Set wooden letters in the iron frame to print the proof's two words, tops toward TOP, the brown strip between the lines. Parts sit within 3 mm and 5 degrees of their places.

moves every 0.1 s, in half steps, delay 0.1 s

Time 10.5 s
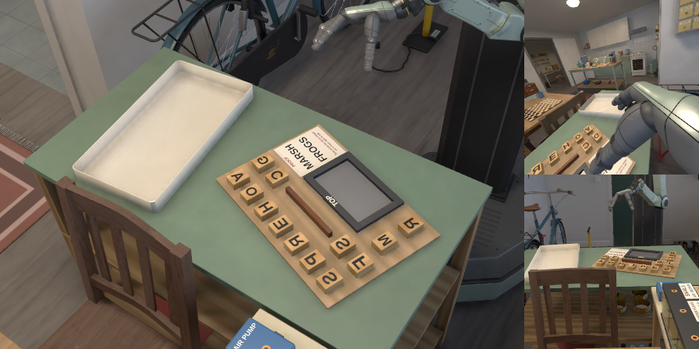C548 R530759577456566439413486548115t519487648i527625649m505626650r484626645e657770615

hold
Rm500498500
Ri497500500m500477498r500488501
Ri495500500m501448482r500451492
Ri493500499m502437455r502431465
Rm502456451r503443438
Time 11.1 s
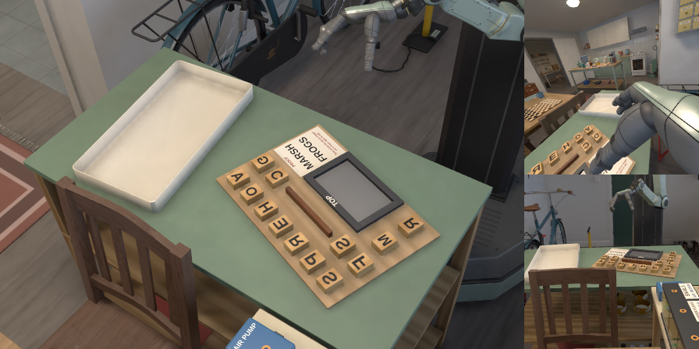C548 R530759577456565439413486548097t519487648i523624649m506583638r483589642e657770615

Rm502482466r504475447
Rm501496487
Rm500499493r500500492
Rm500500495
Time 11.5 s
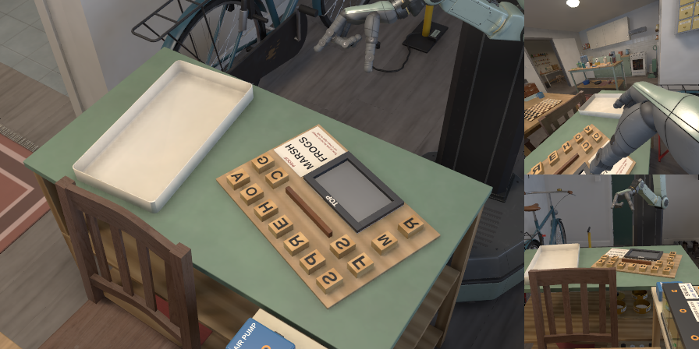C548 R530759577456566439413486548081t520487647i520621650m508553595r487548581e657770615

R500506500m500500496
R500518500e500518500
R500532500e498536499
R500534500e497540501
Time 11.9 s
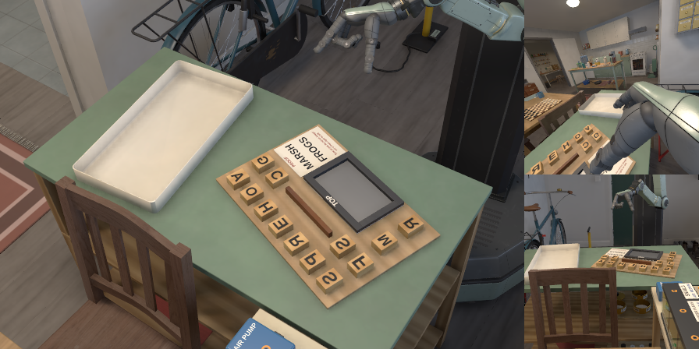C548 R530762577456566439413486548081t520487647i520621650m508553590r487548580e657774615

R500526500e498530499
hold
hold
hold
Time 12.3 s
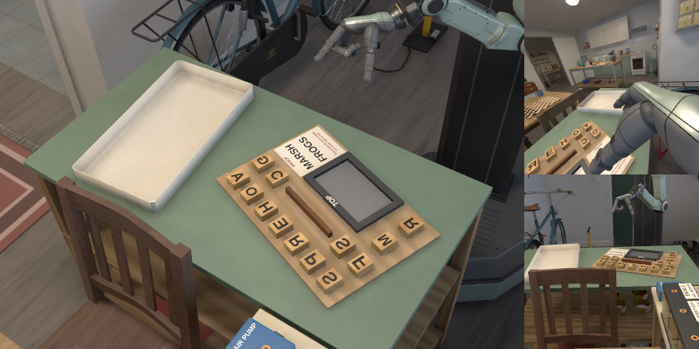C548 R530766577456565439413486548081t520487647i520621650m508553590r487548580e657778615

hold
hold
R506510475504502493500t500502500i500499500
R511520453511506486500t500505501i500495500
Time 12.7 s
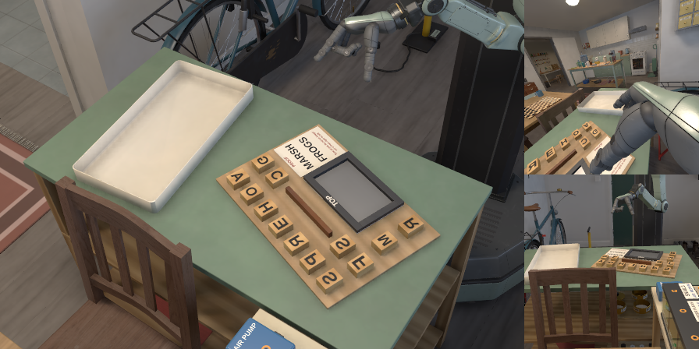C548 R531767575457567440413487548079t520488648i520619650m508553590r487548580e655778616

R513524442512506484500t500508501i500493500
R511524441512506484500t500510501i500495499
R512524439513508482500t500510500i500496498
R515526434513508482500t500510500i500495499
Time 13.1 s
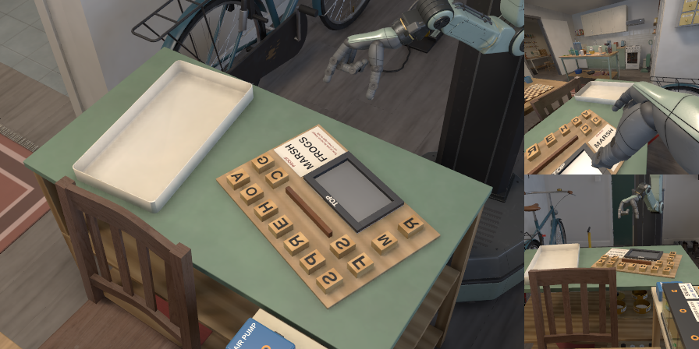C548 R534773562462578450415493553063t520500649i520610650m508553590r487548580e644780617

R517530428513508482500t500510500i500493500
R518534422515510483500t500511500i500491500
R521536417515512483500t500511500i500490500
R522536415512512484500t500510500i500489500
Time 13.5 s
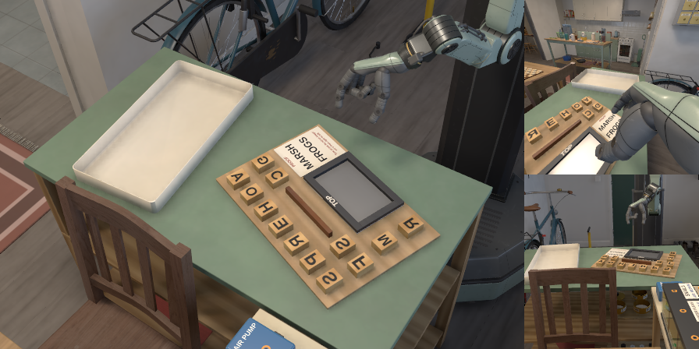C548 R538781546468587462420497559044t520513649i520599650m508553590r487548580e631780607

R522536415510512487500t500510500i500489500
R521538417508512491500t500509500i500495500
R521538417506512494500t500502500i500496500
R521538417502512497500t500503500
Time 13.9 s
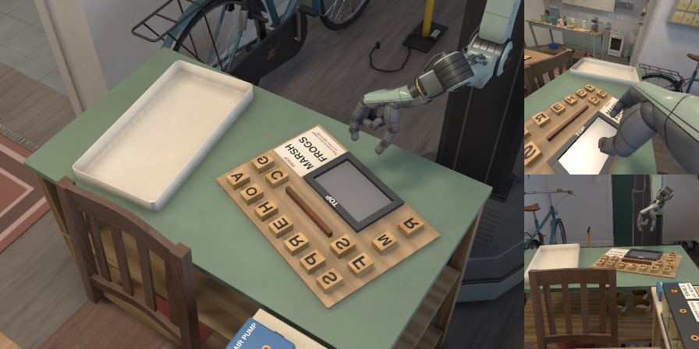C548 R543790527470591471426497567029t520523649i520590650m508553590r487548580e624778593

R523540418500514500500t500502499i500494499m500500499r500500499
R525540419499514502500t500499500i500499500m500500501r499500500
R526540417495514504500t500501500m500500501r499500500
R526540417493512507500r500500501
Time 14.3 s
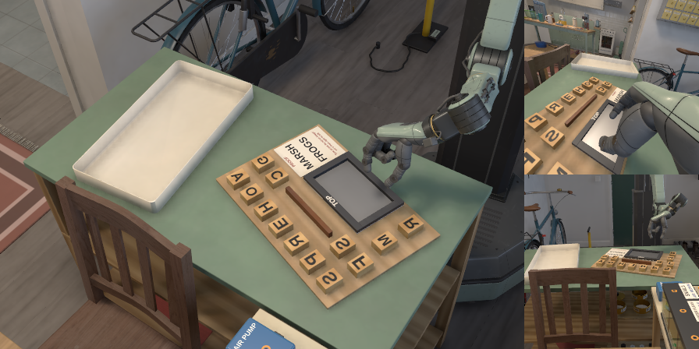C548 R548799509465590474434497575028t520523649i520588650m508552590r486548580e622775580

R525540419492512509500t500501500i499500500r501500500
R525540422489514510500
R525540422488512511500
R523536429488510511500
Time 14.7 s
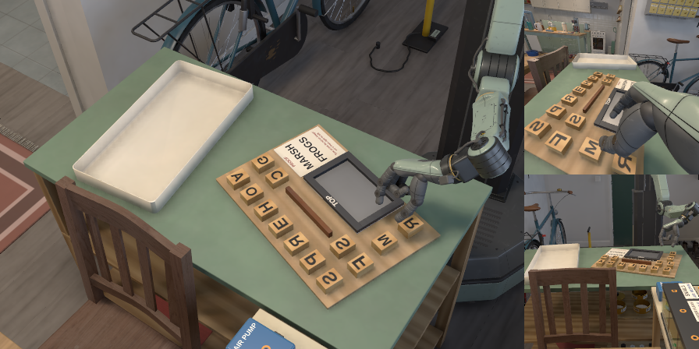C548 R553807491455585472443497582027t520524649i519588650m508552590r487548580e623770566

R519528443490508508500
R511516467492504505500
hold
hold
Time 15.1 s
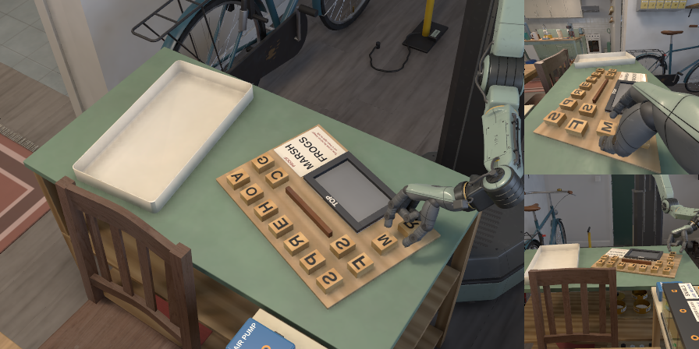C548 R556811482449581470447498585027t520524649i519588650m508552590r487548580e623766559

R499500502
hold
R493510503
R474532512501502498500
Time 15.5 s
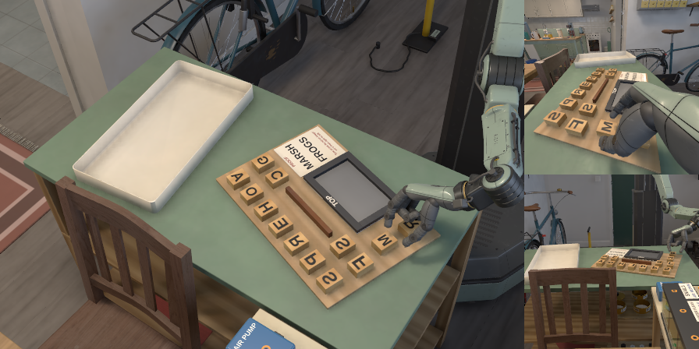C548 R555812483450581469446499584027t520524649i519588650m508552590r487548580e623766560

R463546517
R475544510
R492534505t499503500i500496500
R500518500t500506500i501493500
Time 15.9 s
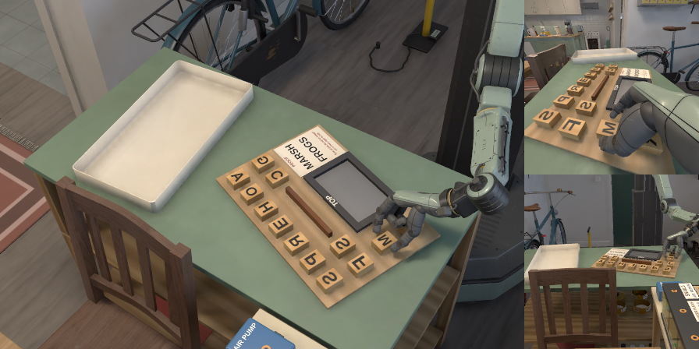C548 R550822485450581470447499585026t520525649i519587650m508552590r487548580e621766560

R502506501t500509500i501490500
Rt500510500i500494500
Rt500500499i500498500
R500502500t500503498i501494498m500500498r500500499
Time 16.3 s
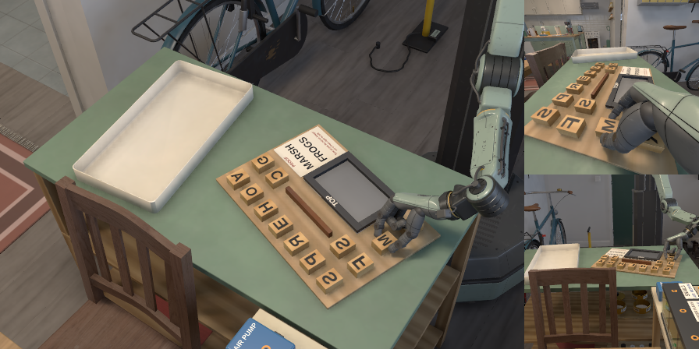C548 R550822485450581470447499585018t519530649i520582651m508552590r487548580e621766560

Rt501507498i502490497m500499496r500500496
Rt501510498i501490497
Ri501491498m500500496r500500496
R500488500m500500496r500500497
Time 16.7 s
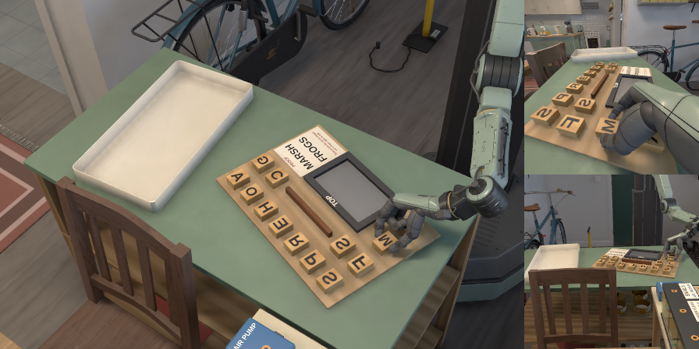C548 R550822485450581470447499585017t520530648i520580650m508552586r487548576e621766560

R500462500m500500496r500500497
R493446512m500500496r500500497
R475450541m500500496r500501497
R459464569m500500496r500501497
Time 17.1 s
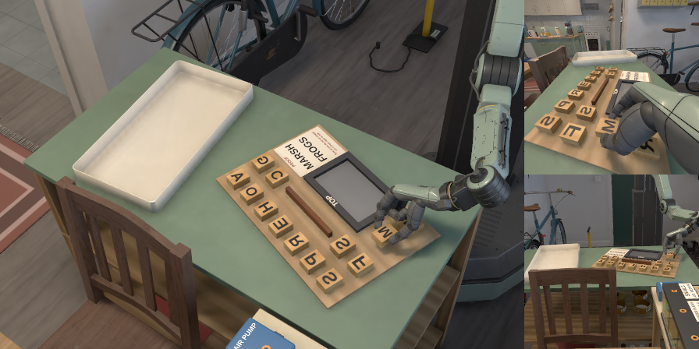C548 R548813489450581470447499585017t520530648i520580650m508552580r487549571e621768564

R450482584
R448496588m500501498r499501498
R448500588
R449500586m500502498r500501498
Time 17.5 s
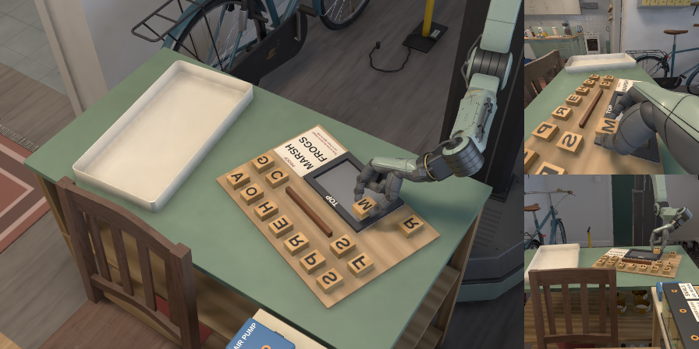C548 R537811508451582470447499585018t520530648i520580650m508553577r486550569e620774579

R450500587
R450500587
R449504586
R452508581
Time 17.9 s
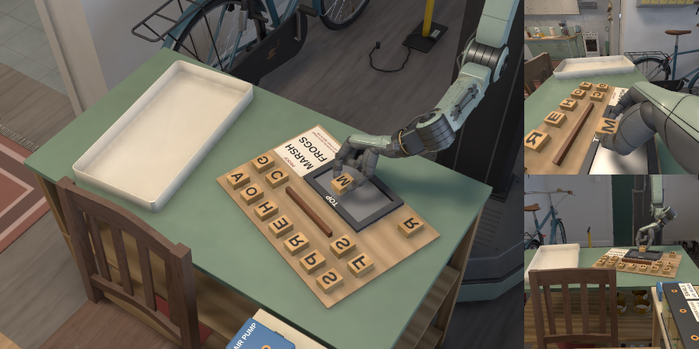C548 R525811527451582470447499585018t520530648i520580650m508554576r487551567e621778591

R461516566
R474518545
R489510521
R499502506
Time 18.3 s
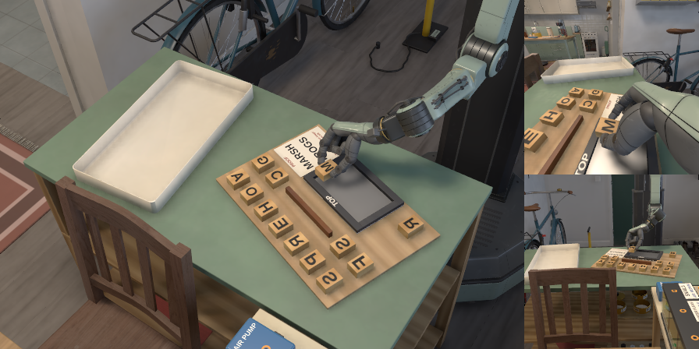C548 R519814538450581470447499585018t520530648i520580650m508554576r487551567e622779596

hold
hold
R498512499498500499500
R497524501
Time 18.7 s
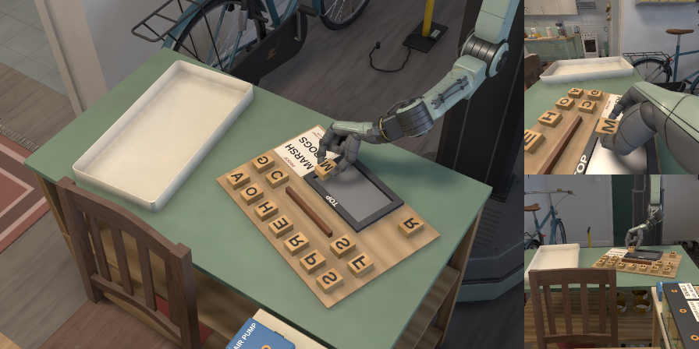C548 R519815538450581470447499585018t520530648i520580650m508554576r487551567e622779596

R499526502
R502522501
R500514500
R500508500t501508499i501493499r500501500
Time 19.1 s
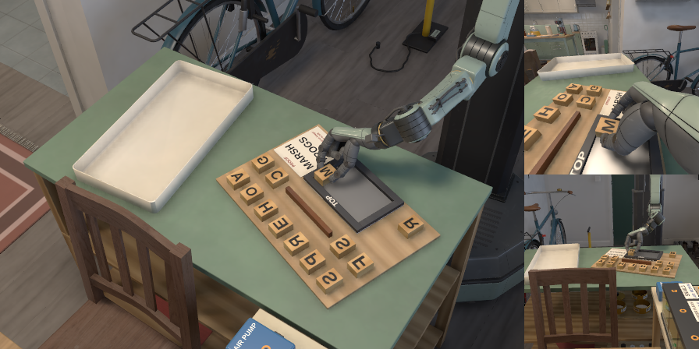C548 R519820538450581469447499585018t520530648i520580650m508554576r487551567e622779596

Rt500503500i500498500
Rt500499500i500500499r500499500
Ri500500499r500499500
Rt500499500i500501500
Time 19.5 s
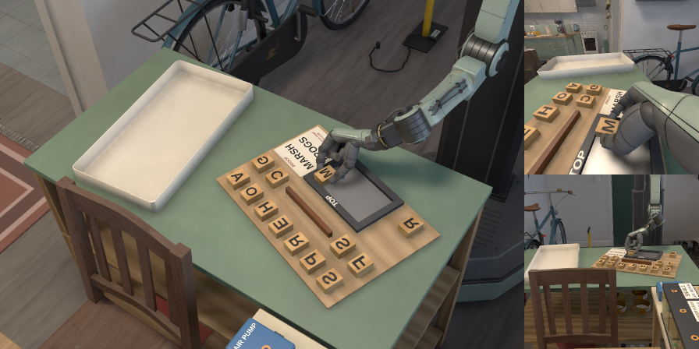C548 R519820538450581469447499585021t519528649i520581649m508554576r487550567e623779596

Rt500499500
Rt500497500i500502500
Rt500498500i500503500m500499502r500500502
Rm500499507r500499506
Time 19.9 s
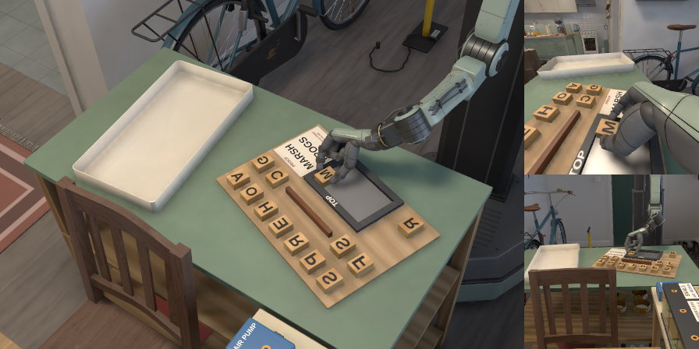C548 R519820538450581469447499585024t519526649i520584650m508554576r487550568e623779596

Ri499502500r500497507
Rm500500507r500498508
Rm500499506r500500506
Rm500500506
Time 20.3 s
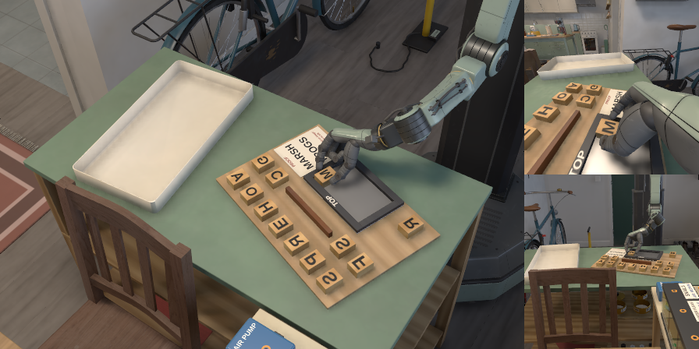C548 R519820538450581469447499585024t519526649i519586650m508552585r487548577e623779596

Rm500500504r500500502
Rr500500501
R500498500
R498484499
R489468498t500499500i500501500
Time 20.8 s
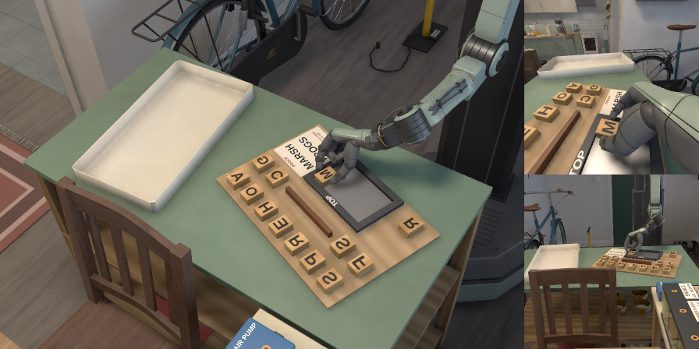C548 R519820538450581470447499585024t519526649i519586650m508552589r487548579e622779596

R454464497503500495500
R418470496507500488500i500501500
R395480494510500485500
R391492493511500486500
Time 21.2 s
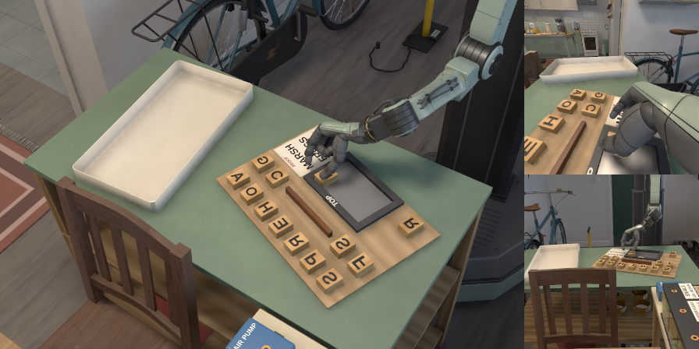C548 R507813537455585472447500585026t519525649i520587650m508552589r487548579e610775587

R393496494511500486500
R397496495510500487500
R409496495509500489500
R420498495508500491500
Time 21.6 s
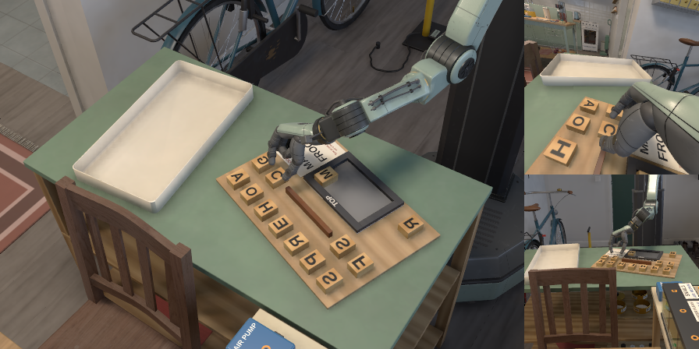C548 R484812536465591479447499585026t519525649i520587650m508552589r487548579e589763576

R429500496508500491500
R439502495507500493500
R446502497504500493500
R466502498
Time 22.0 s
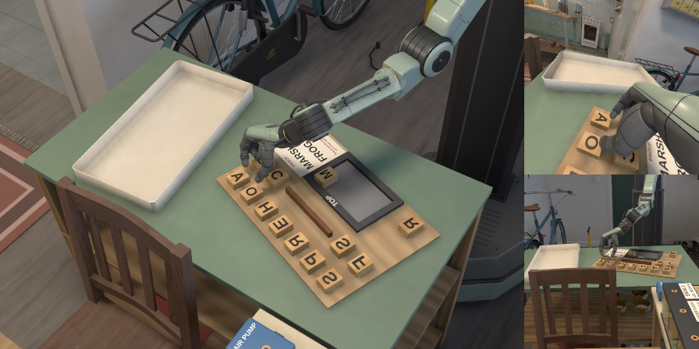C548 R469813535471595485447498585026t519525649i520587650m508552589r487548579e573749569

R487500499501500498500
hold
hold
hold
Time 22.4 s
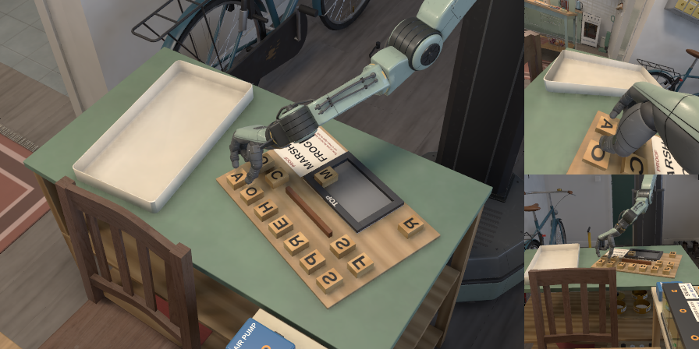C548 R465813535473595485447498585026t519525649i520587650m508552589r487548579e571746568

hold
R489518514
R478534528
R482538524
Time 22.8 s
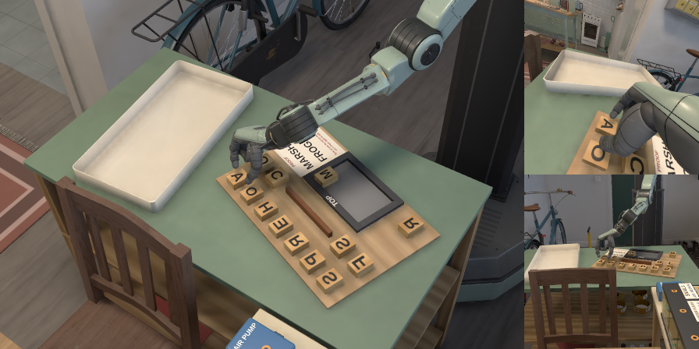C548 R464816538473595486447498585026t519525649i520587650m508552589r487548579e569744568

R493532507t500502500i500499500
R499522502t500505500i500495500
R500510500501500503500t500508500i501492500
Rt500510500i501490500
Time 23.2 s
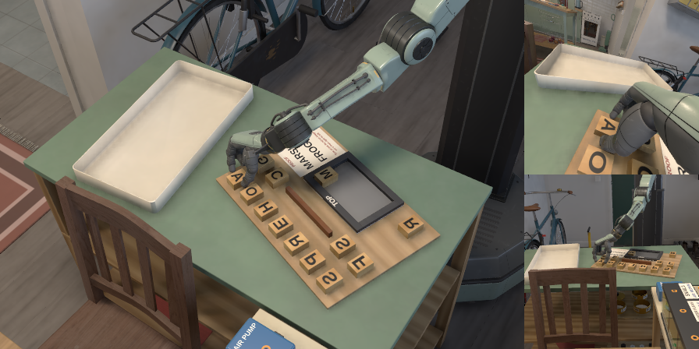C548 R462822539473595485447498584021t519528649i520585650m508552589r487548579e566741568

Rt500501500i500498500
Rt500503499i500495499m500500498r500500498
Rt501508498i501492498m500500496r500500496
Rt501509498i501492498
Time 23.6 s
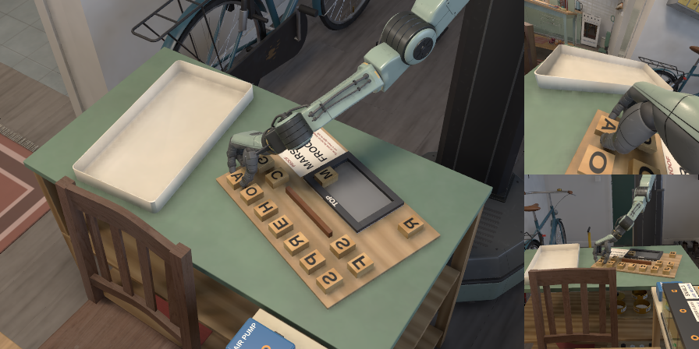C548 R462822540472595485447497584018t519530649i520582650m508553588r487549578e567741568

Rt501511498i502489498m500500496r500500496
R500496500m500500496r500500497
R500474500m500500496r500500497
R501450498500498500500m500500496r500501497
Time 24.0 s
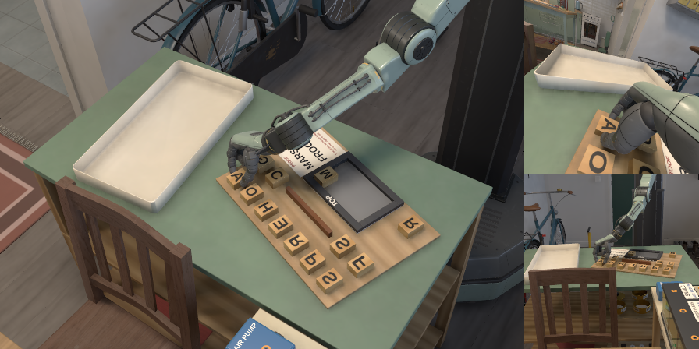C548 R462821540472595485447497584017t519531649i521581650m508553582r487549573e568743568

R509448496504488500500
R519464496510474499500m500500496r500501497
R525474494513466499500
R530480493514456500500m500501497r500501498
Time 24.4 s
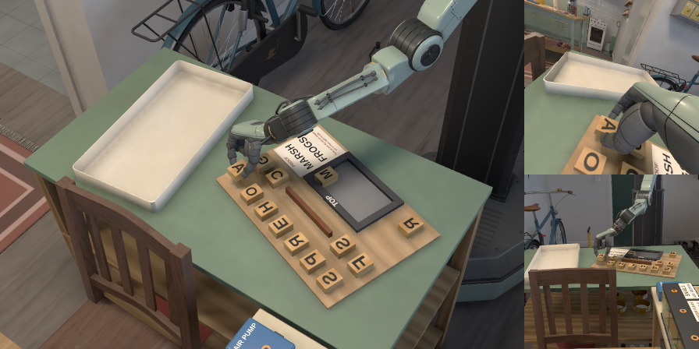C548 R465812539474596486436494576017t519531649i521581650m508553578r487550570e576753573

R537488490517448499500
R540494489519442500500r500501498
R541496488517440499500
R541498490517442496500
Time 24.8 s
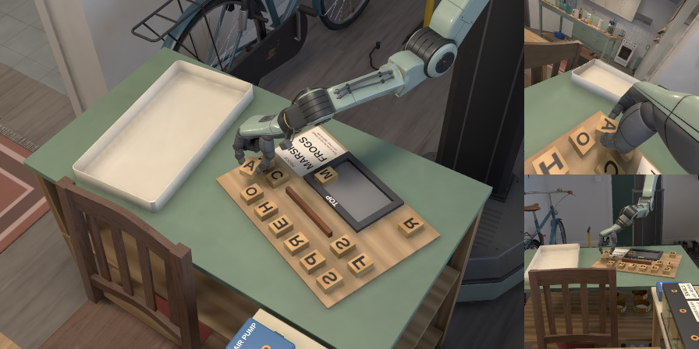C548 R473809537480597490411486543017t519531649i521581650m508554576r487551568e587764580

R541498490515442495500
R540498489513440494500
R540500489511440493500
R540500489510440492500
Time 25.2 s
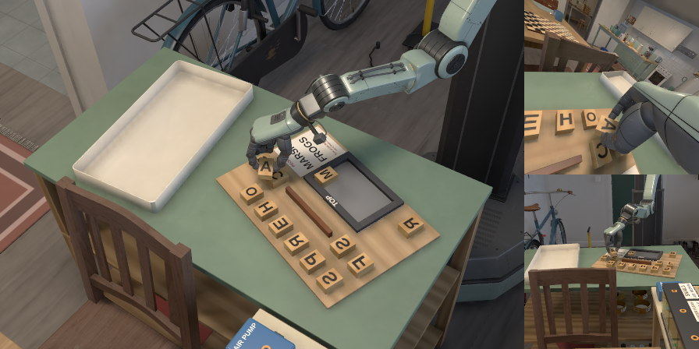C548 R483808535487599494401487498017t519531649i521581650m508554576r487551567e594769587

R540500489510440492500
R541502488508440491500
R540502489507440488500
R540500489506440487500
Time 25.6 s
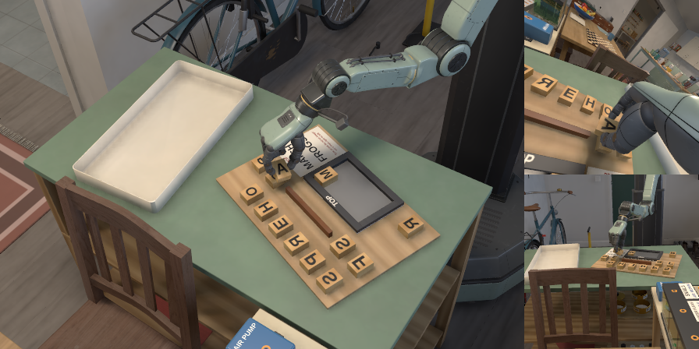C548 R492809532495600498412494454017t519531649i521581650m508554576r487551567e594770590

R540500489506440487500
R541500488504440486500
R541500488502440485500
R540500489502440485500
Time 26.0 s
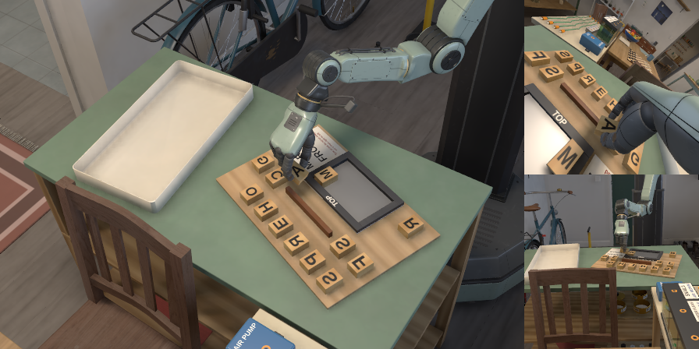C548 R502809530503600502441503419017t519531649i521581650m508554576r487551567e589768591

R540502489501440484500
R540502489499440483500
R541504490500440481500
R542504489500442481500
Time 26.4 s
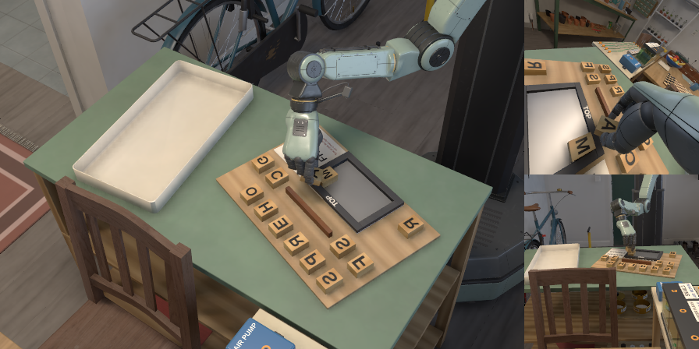C548 R511809528512599506484508402017t519531649i521581650m508554576r487551567e581762588

R541504488498442480500
R541506488497442479500
R541508488495442478500
R537514490496448481500
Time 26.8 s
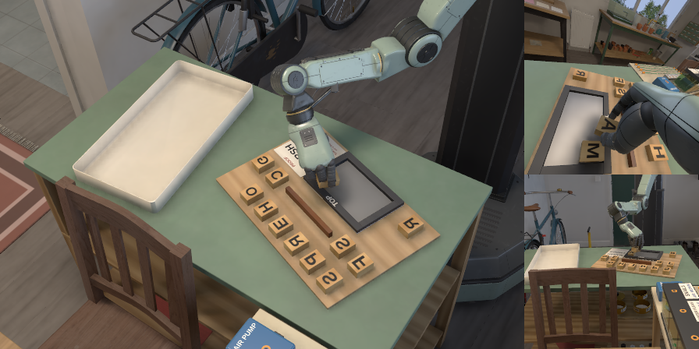C548 R520810525521597511530505405017t519531649i521581650m508554576r487551567e571753581

R529520492495460485500
R519516496496476491500
Rt502511497i501490497r499501500
R502500501501498498500
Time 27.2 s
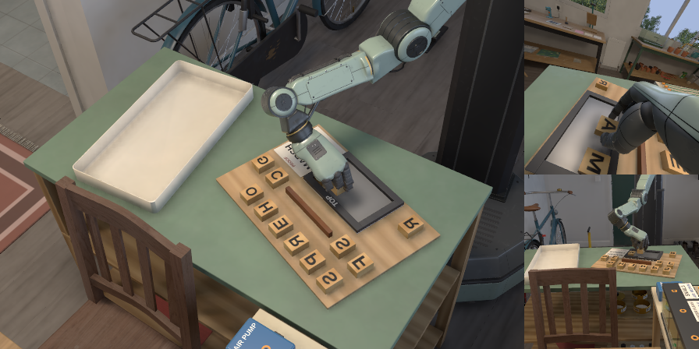C548 R526814524527595515553498416017t519531649i521581650m508554576r487551567e566746576

hold
R500500500500500500500
hold
R498506499
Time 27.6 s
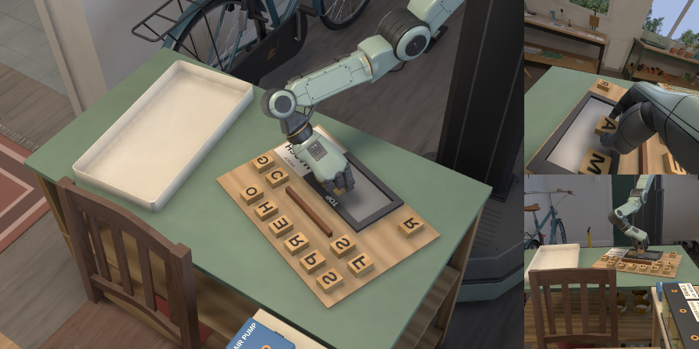C548 R526814524527595515554498416017t520531648i520581650m508554576r486552567e565745576

R497518501498498499500
R497526501
R499528502500498500500
R500522500
